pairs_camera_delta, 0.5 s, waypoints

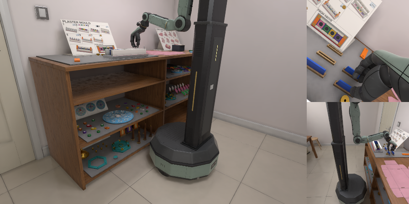R -159 -511 1598, -3 94 35, -75 -25 62, 21, tips 20 36 149, 31 76 150, 8 76 150, -13 48 80. Base. Camera 1045, 2 -94 -35

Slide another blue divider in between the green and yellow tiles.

position x=-2 y=+33 z=+7 rotation rx=-0.1 ry=-0.7 rz=-1.0 grip=+1 thumb thumb_x=-1 thumb_y=+0 thumb_z=+0 ring ring_x=+0 ring_y=+0 ring_z=-1
